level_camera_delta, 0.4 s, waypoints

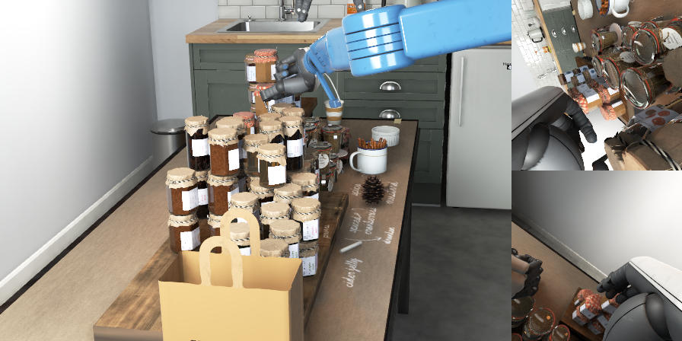R 196 264 2093, 0 100 0, -97 0 23, 136, tips 21 -15 175, 30 148 177, 6 149 178, -18 150 173, -40 147 146. L 13 448 1940, -85 43 30, -40 -17 -90, 17, tips 24 -39 154, 24 -94 156, 8 -61 105, -14 -58 93, -31 -56 84. Camera 728, -1 31 95, 100 4 0

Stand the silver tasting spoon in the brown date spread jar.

R500500500500500500500 L511490495500500500501t500500500i500500500m500500500r500500500l501500501
